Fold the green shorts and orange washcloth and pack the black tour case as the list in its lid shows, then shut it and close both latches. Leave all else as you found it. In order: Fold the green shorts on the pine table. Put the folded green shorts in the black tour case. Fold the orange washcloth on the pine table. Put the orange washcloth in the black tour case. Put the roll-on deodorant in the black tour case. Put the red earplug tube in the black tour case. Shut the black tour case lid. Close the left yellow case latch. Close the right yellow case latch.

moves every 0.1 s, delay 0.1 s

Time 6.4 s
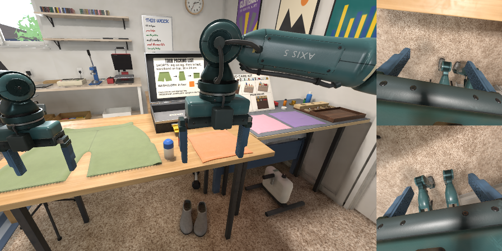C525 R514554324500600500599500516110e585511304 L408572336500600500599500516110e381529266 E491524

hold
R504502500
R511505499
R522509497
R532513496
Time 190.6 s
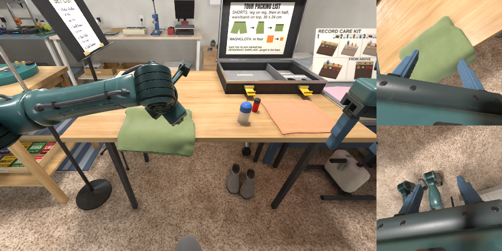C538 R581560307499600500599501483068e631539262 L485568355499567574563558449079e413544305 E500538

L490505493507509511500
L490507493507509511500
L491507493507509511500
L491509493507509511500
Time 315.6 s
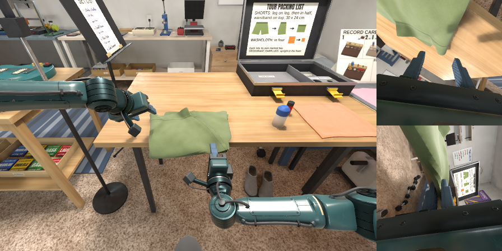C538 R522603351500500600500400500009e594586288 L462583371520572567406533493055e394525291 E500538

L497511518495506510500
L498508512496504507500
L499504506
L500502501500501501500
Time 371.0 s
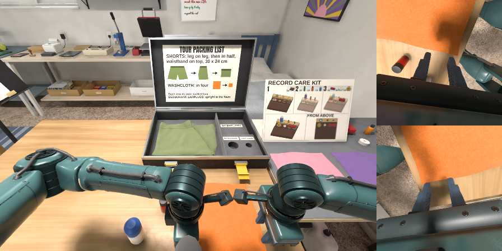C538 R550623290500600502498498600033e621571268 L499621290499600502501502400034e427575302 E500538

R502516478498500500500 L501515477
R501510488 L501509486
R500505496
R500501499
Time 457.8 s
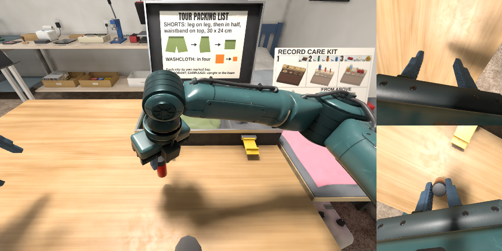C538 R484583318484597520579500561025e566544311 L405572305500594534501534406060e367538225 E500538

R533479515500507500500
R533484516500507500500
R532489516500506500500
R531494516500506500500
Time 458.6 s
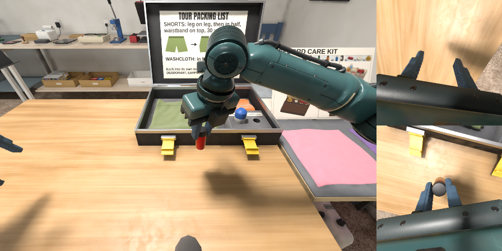C538 R513572332489597523590500544025e590541305 L405571305500594534501534406060e367538225 E500538

R533498519500507500500e522499489
R534498519500507500500e522497488
R534498520500507500500
R534498520500506500500
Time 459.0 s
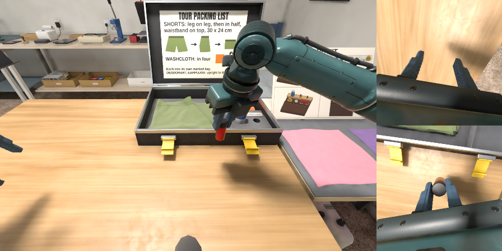C538 R525571339491597524593500536025e597540301 L405571305500594534501534406060e367538225 E500538

R533498521500506500500
R533498521500506500500
R532499522501507500500
R531499522501507500500
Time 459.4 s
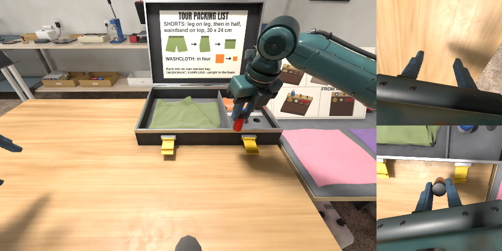C538 R540570348493597524596500527025e603540297 L405571305500594534501534406060e367538225 E500538

R529499523500506500500
R528499524500506500500
R527500525501507500500
R525500525501507500500
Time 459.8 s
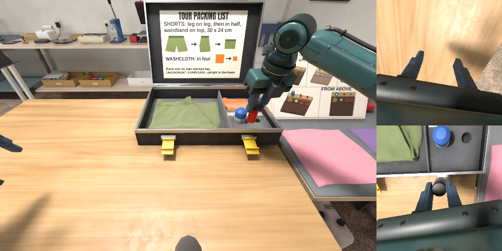C538 R553570358495597525598500518025e606541295 L405571305500594534501534406060e367538225 E500538

R523500526500506500500
R522501529500505499500e491494507
R521505533501505499500e488494509
R520510535501505500500
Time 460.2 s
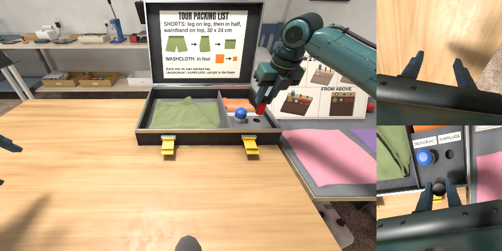C538 R563571369498597525600500509025e604540297 L405572305500594534501534406060e367538225 E500538

R517515530501505500500
R511518523501505500500
R505524513
R502529506
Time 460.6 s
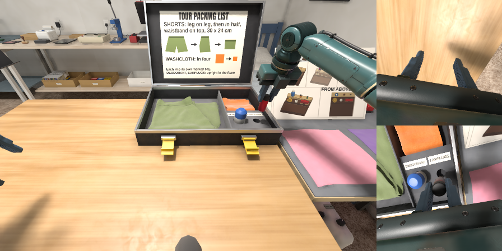C538 R570577382500597525600500501025e598541301 L405572305500594534501534406060e367538225 E500538

R500528502
R500522501
R500512500
hold
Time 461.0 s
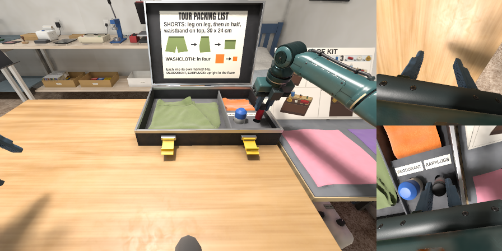C538 R571588384500597526600500501025e598546301 L405572305500594534501534406060e367538225 E500538

hold
hold
R499500500
R499501501
hold
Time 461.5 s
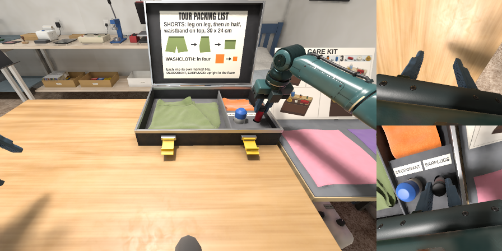C538 R570589384500597526600500501025e598546301 L405572305500594534501534406060e367538225 E500538

R499501501
R499503500
R500505500
R501505500
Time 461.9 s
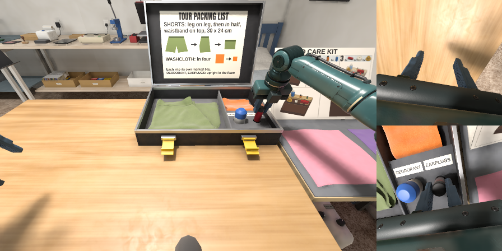C538 R570590384500597526600500501025e597547301 L405572305500594534501534406060e367538225 E500538

R500505500
R500505500
R500505500
R500504500
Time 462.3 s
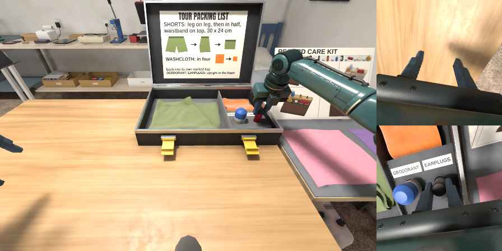C538 R570592384500597526600500501025e598548301 L405572305500594534501534406060e367538225 E500538

R500504500
R500505500
R500505500
R500505500
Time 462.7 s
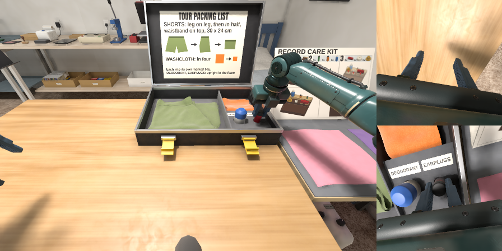C538 R570594384500597526600500501025e598549301 L405572305500594534501534406060e367538225 E500538

R500505500
R500505500
R500505500
R500505501
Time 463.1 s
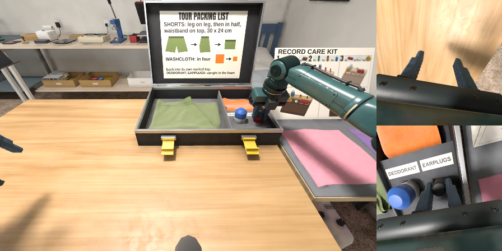C538 R570596384500597526600500501025e598550301 L405572305500594534501534406060e367538225 E500538

R500505501
R500505500
R500505499
R500505500
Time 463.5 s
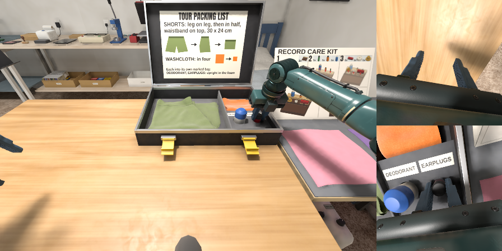C538 R570598384500597526600500501025e598551301 L405572305500594534501534406060e367538225 E500538

R500506500
R500500500
hold
hold
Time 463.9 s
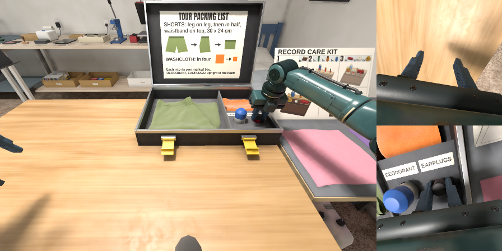C538 R570598384500597526600500501025e597551301 L405572305500594534501534406060e367538224 E500538

R500500500500500500505
hold
hold
R500500500500500500511
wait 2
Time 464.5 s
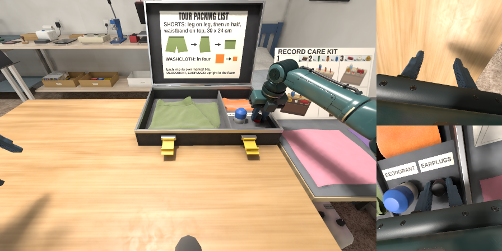C538 R570598384500597526600500501032e597551301 L405572305500594534501534406060e367538225 E500538

hold
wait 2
R500495500
R500490499
R500482499
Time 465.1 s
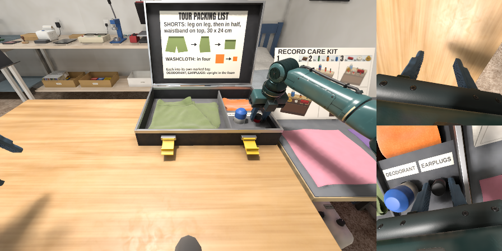C538 R570597384500597526600500501036e597551301 L405572305500594534501534406060e367538225 E500538

R500477499
R500474499
R499475499502500500500
R499474499505500500500
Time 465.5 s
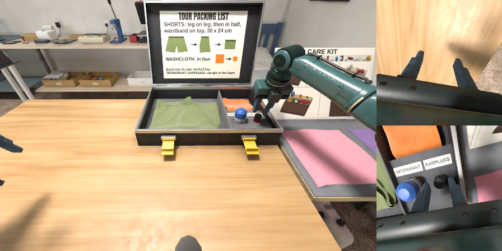C538 R570587383500597526600500501036e598547301 L405572305500594534501534406060e367538225 E500538

R499474499508500500500
R497474498509500501500
R495475498509500501500
R494475497510500500500
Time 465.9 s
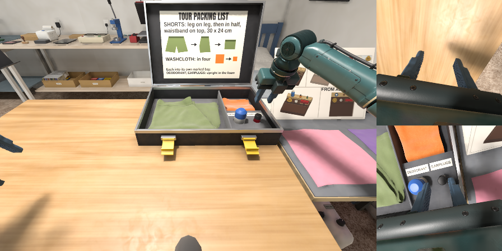C538 R569576383499593537600500501036e602544299 L405572305500594534501534406060e367538225 E500538

R494476496510500500500e511492493
R495481497507500500500
R497487498505500500500
R498494499
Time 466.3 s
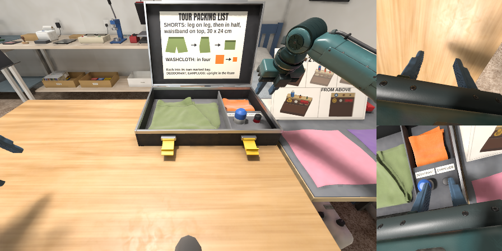C538 R567567382500587549600500501036e606542296 L405572305500594534501534406060e367538225 E500538

hold
hold
hold
E493499
E474496
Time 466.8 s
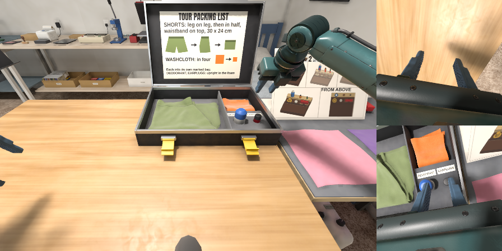C538 R567566382499587550600500501036e606542295 L405572305500594534501534406060e367538224 E500538

E446491
E413486
E384481
E360477
